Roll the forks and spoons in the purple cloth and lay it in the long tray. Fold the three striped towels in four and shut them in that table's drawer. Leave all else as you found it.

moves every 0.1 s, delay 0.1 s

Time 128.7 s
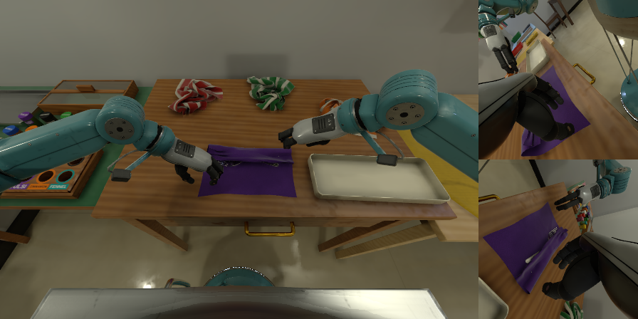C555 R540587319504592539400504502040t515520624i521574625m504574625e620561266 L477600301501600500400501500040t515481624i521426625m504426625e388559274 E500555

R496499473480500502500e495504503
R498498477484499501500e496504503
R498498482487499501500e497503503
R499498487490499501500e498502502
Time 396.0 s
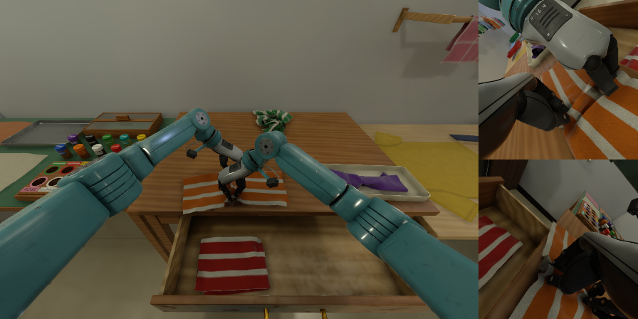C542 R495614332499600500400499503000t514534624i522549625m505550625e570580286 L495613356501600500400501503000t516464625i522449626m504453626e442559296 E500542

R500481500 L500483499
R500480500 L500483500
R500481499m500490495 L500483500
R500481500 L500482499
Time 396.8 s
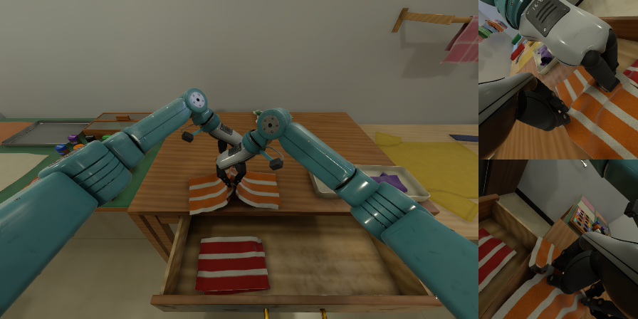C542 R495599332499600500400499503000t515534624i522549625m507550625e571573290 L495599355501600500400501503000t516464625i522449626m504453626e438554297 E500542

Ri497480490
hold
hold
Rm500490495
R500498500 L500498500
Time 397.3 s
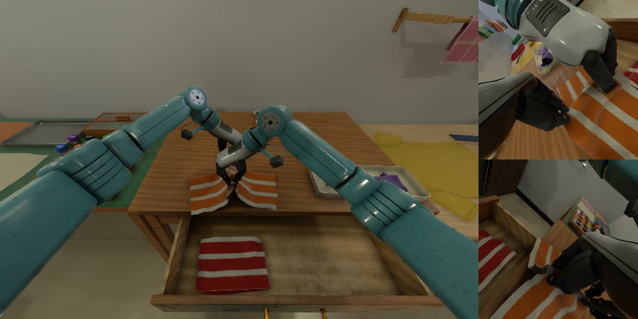C542 R495598332499600500400499503000t514534624i521549625m505550625e571572290 L495598355501600500400501503000t516464625i522449626m504453626e438553297 E500542

R500493500 L500492500
R500487499500499500500 L500485500
R500481499 L500477499500499500500e494487502
R499476499 L499473499
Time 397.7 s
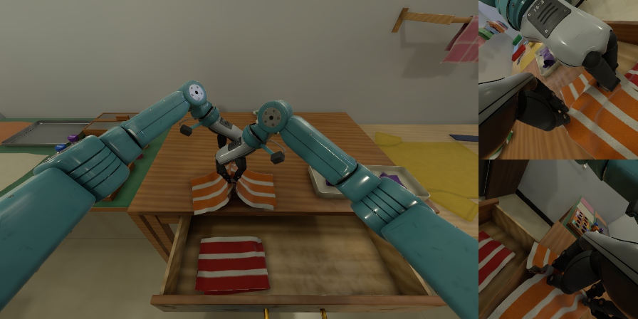C542 R495594332499600500400499502000t514534624i521549625m508549625e570571291 L495593355501600500400501503000t516464625i522449626m504453626e438552297 E500542

R499474499500499500500 L499471499500499500500
R499473498 L500470499
R500472498 L500470498500499500500
R500470498 L499469498
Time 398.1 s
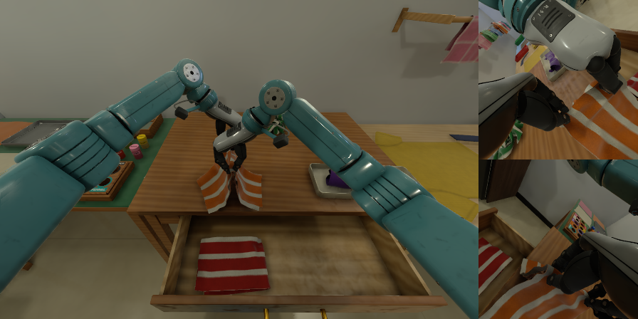C542 R495583331499600500400499501000t514534624i521549625m508549625e569566293 L495581355501600500400501501000t516463625i522449626m504453626e436545298 E500542

R499469497 L499469498
R499470496 L499470496
R499474494 L499474494
R498479490500499500500 L498479490
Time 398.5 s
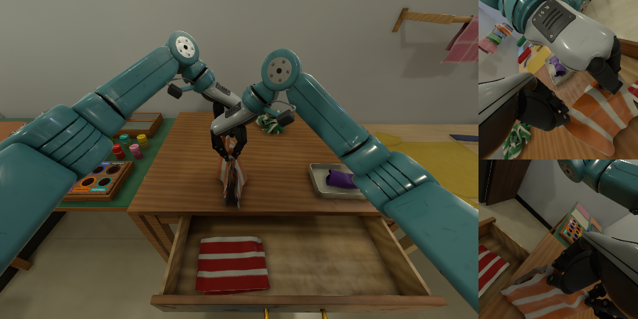C542 R495570330499600500400499502000t514534624i521549625m508549625e568559295 L495568353501600500400501501000t516463625i522449626m504453626e436539298 E500542

R496484482e505489501 L497484481e479497497
R496489475e511490501 L495489474e471501496
R496493470e511496500 L494493470
R495497469499500500500 L495497470
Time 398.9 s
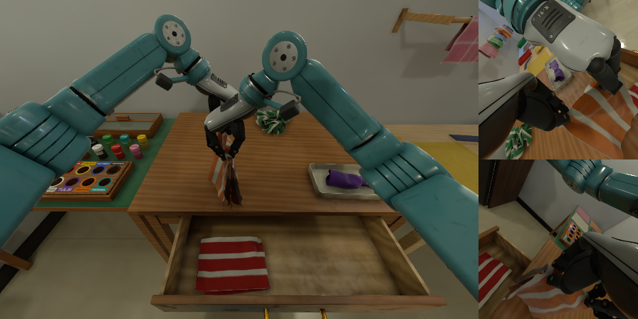C542 R493564322499600501400499501000t514534624i521549625m508549625e570554296 L493562345501600501400501501000t516463625i522449626m504453626e428537297 E500542

R495499470 L495500471
R495501471 L495501470
R496503471 L495502470
R495504471 L495503471
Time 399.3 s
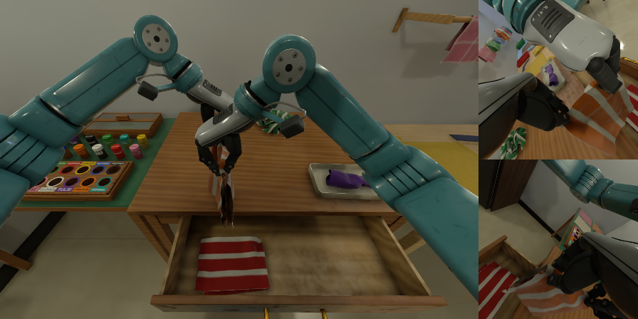C542 R491564309499600500400499501000t514534624i521549625m508549625e572556296 L491562332501600501400501500000t516463625i522449626m504453626e417541294 E500542

R495504471 L495504472
R495505472 L495505473
R495507473 L495507473e483504491
R495510474 L495510474e483505491
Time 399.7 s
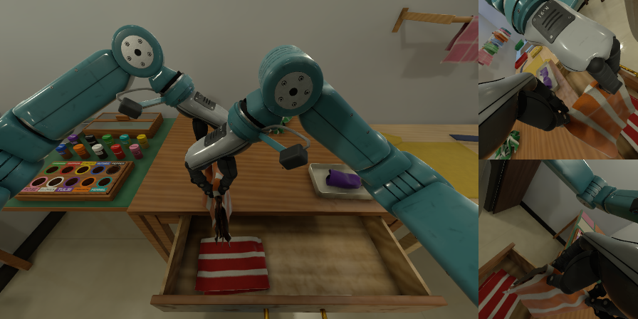C542 R489566297499600500400499501000t514534624i521549625m508549625e572558295 L489564320501600501400501500000t516463625i522449626m504453626e409544291 E500542

R495513475 L495513475e484507491
R495514478 L495515478
R496511483 L497512484
R498507489 L498507490
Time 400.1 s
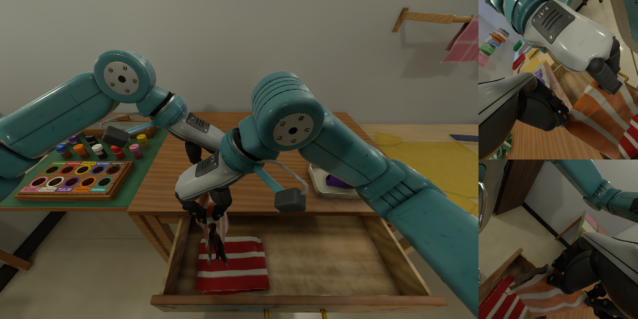C542 R487571287499600500400499501000t514534624i521549625m508549625e571562294 L487569310501600500400501501000t516463625i522450626m504453625e402546287 E500542

L499503495
R500501499
hold
hold
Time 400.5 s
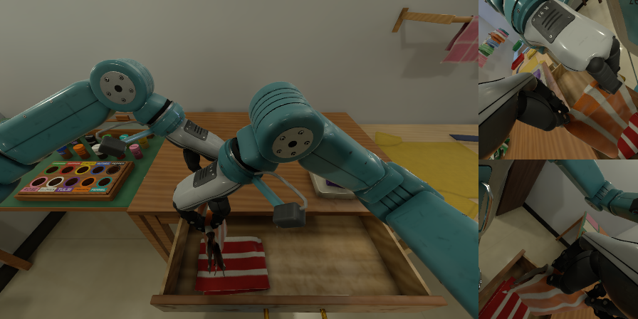C542 R487572285499600500400499501000t514534624i521549625m508549625e571564293 L487570308501600500400501501000t516463625i522450626m504453625e400548286 E500542

hold
hold
hold
hold
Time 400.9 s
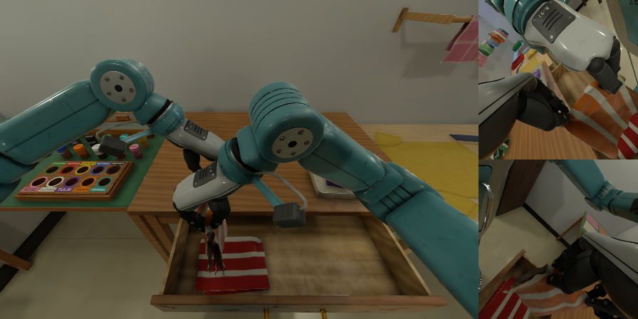C542 R487572285499600500400499501000t514534624i521549625m508549625e571564293 L487570308501600500400501501000t516463625i522450626m504453625e401548286 E500542

hold
hold
hold
hold
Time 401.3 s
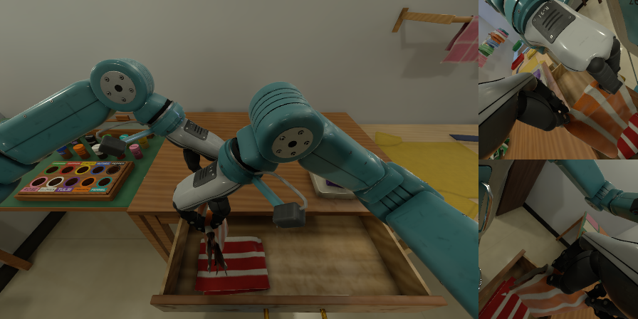C542 R487572285499600500400499501000t514534624i521549625m508549625e571564293 L487570308501600500400501501000t516463625i522450626m504453625e401548286 E500542

hold
hold
B500495500
B500485500
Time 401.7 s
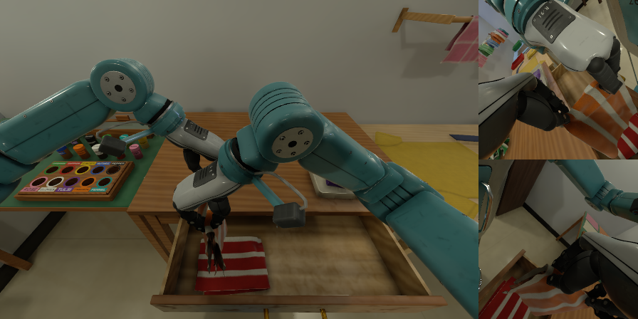C542 R487572285499600500400499501000t514534624i521549625m508549625e571564293 L487570308501600500400501501000t516463625i522450626m504453625e401548286 E500542

B500472499
B500459499
B500449499
B500442499
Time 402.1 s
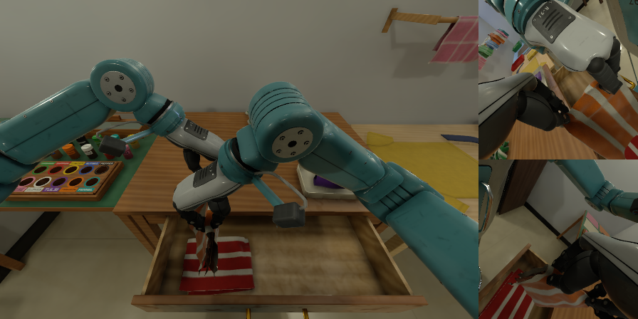C542 R487572285499600500400499501000t514534624i521549625m508549625e568564294 L487570308501600500400501501000t516463625i522450626m504453625e398548286 E500542

B500439499
B500438499
B500441499
B500446499
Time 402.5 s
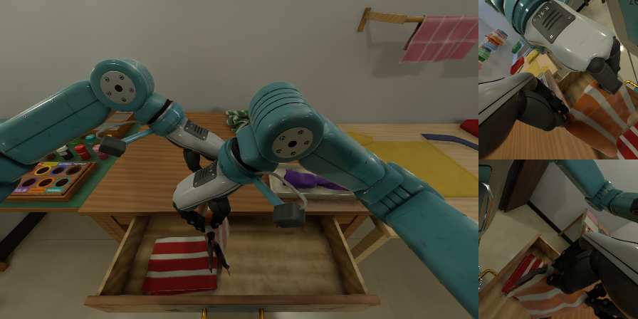C542 R487572285499600500400499501000t514534624i521549625m508549625e567564294 L487570308501600500400501501000t516463625i522450626m504453625e397548286 E500542

B500455499
B500465499
B500478499
B500491500
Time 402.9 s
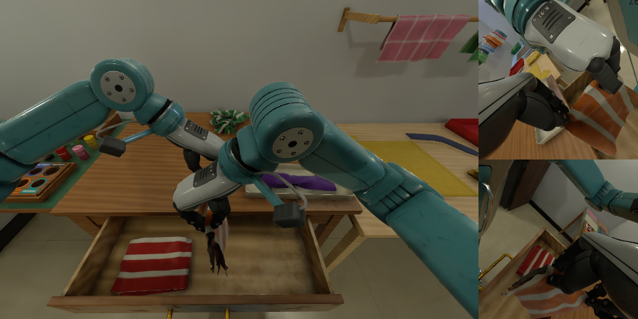C542 R486572285499600500400499501000t514534624i521549625m508549625e569564294 L487570308501600500400501501000t516463625i522450626m504453625e399548286 E500542

hold
hold
hold
hold
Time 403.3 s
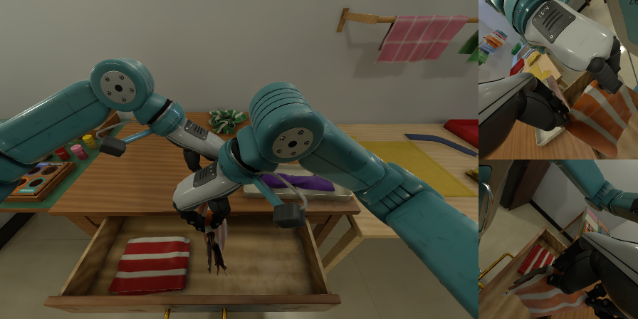C542 R487572285499600500400499501000t514534624i521549625m508549625e571564293 L487570308501600500400501501000t516463625i522450626m504453625e401548286 E500542

hold
hold
hold
hold
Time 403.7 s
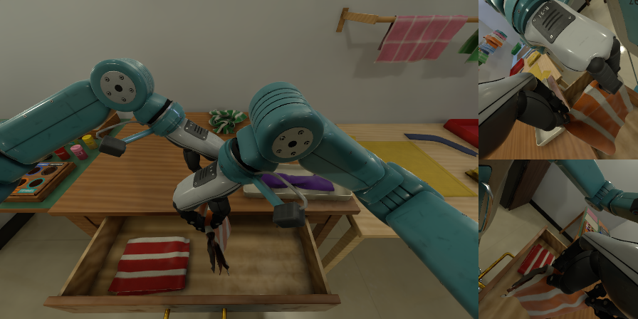C542 R487572285499600500400499501000t514534624i521549625m508549625e571564293 L487570308501600500400501501000t516463625i522450626m504453625e401548286 E500542

hold
hold
hold
hold
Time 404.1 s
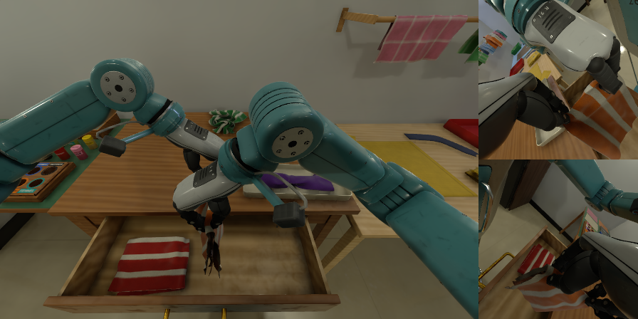C542 R487572285499600500400499501000t514534624i521549625m508549625e571564294 L487570308501600500400501501000t516463625i522450626m504453625e401548286 E500542

hold
hold
hold
hold
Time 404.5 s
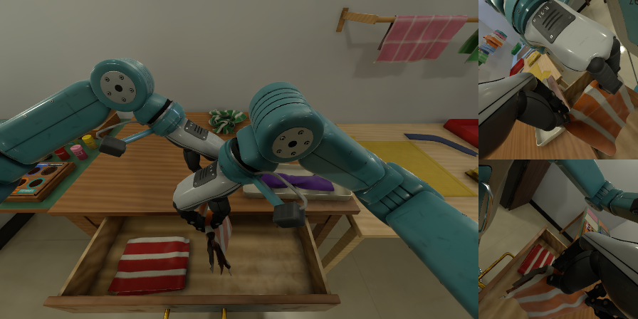C542 R487572285499600500400499501000t514534624i521549625m508549625e571564294 L487570308501600500400501501000t516463625i522450626m504453625e401548286 E500542

hold
hold
hold
hold
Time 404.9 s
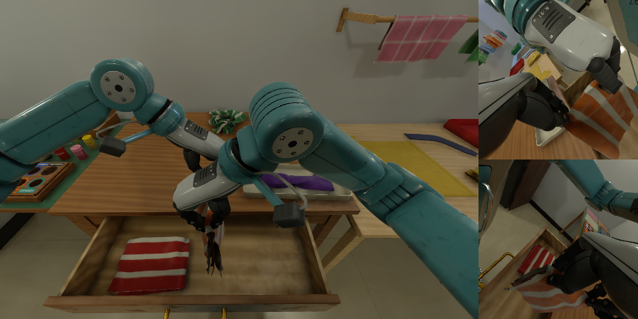C542 R487572285499600500400499501000t514534624i521549625m508549625e571564294 L487570308501600500400501501000t516463625i522450626m504453625e401548286 E500542

hold
hold
hold
hold
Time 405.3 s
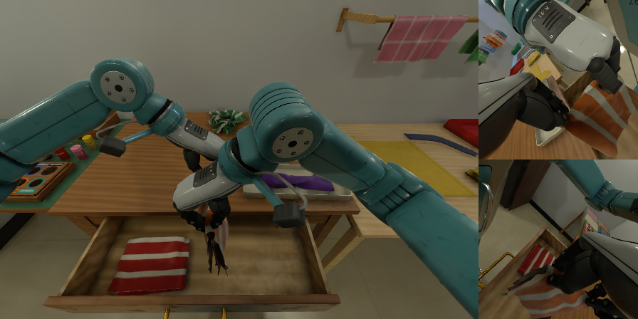C542 R487572285499600500400499501000t514534624i521549625m508549625e571564294 L487570308501600500400501501000t516463625i522450626m504453625e401548286 E500542

hold
hold
hold
hold
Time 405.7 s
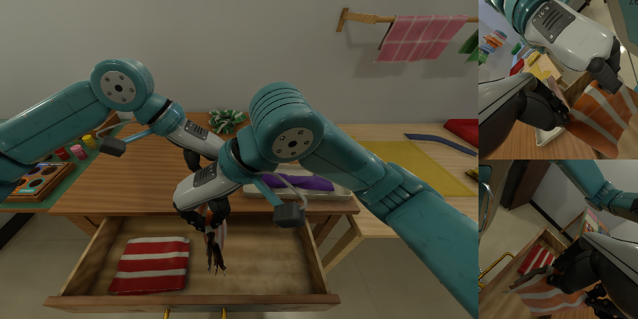C542 R487572285499600500400499501000t514534624i521549625m508549625e571564294 L487570308501600500400501501000t516463625i522450626m504453625e401548286 E500542

hold
hold
hold
hold
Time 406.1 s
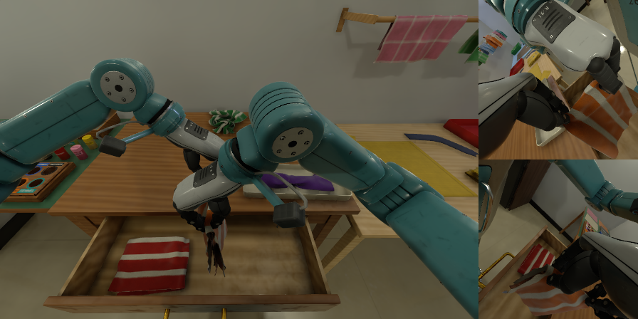C542 R487572285499600500400499501000t514534624i521549625m508549625e571564294 L487570308501600500400501501000t516463625i522450626m504453625e401548286 E500542

hold
hold
hold
hold
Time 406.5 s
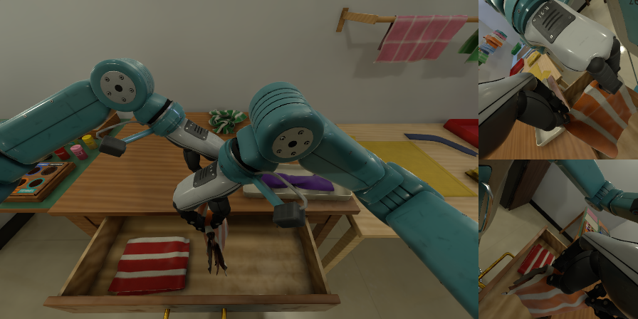C542 R487572285499600500400499501000t514534624i521549625m508549625e571564294 L487570308501600500400501501000t516463625i522450626m504453625e401548286 E500542

hold
hold
hold
hold
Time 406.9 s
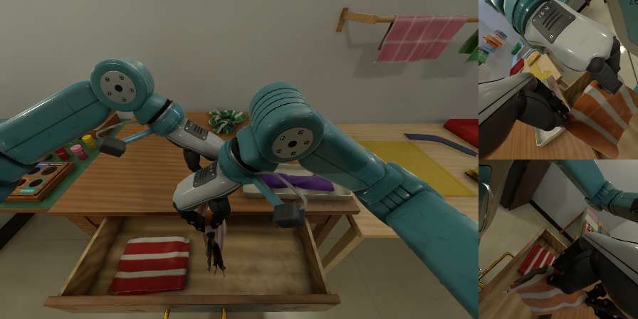C542 R487572285499600500400499501000t514534624i521549625m508549625e571564294 L487570308501600500400501501000t516463625i522450626m504453625e401548286 E500542

hold
hold
hold
hold
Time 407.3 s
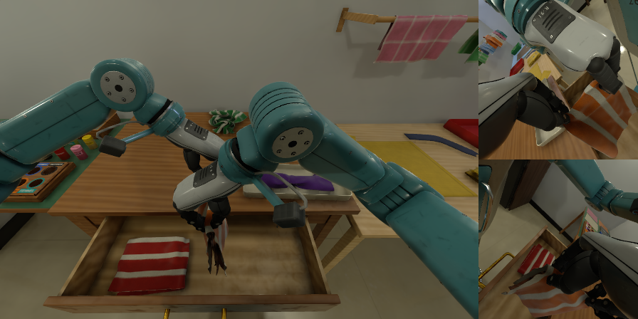C542 R487572285499600500400499501000t514534624i521549625m508549625e571564294 L487570308501600500400501501000t516463625i522450626m504453625e401548286 E500542

hold
hold
hold
hold
hold
